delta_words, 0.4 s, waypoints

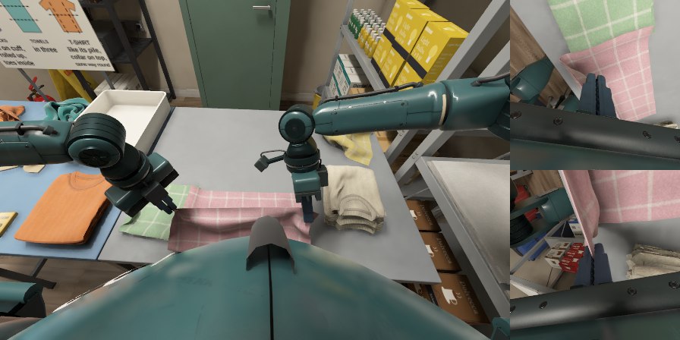R 118 424 212, 19 88 -45, 8 44 90, 2. L -192 409 225, 14 99 4, 62 -12 78, 2. Base. Head 3 51. Camera 1352, 0 78 63, 100 0 0

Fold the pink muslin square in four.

R left 1 down 21 away 35 tipnear 4 cw 1 tipleft 1 close 2 L left 3 down 22 away 37 tipaway 4 ccw 10 close 2 B500500500
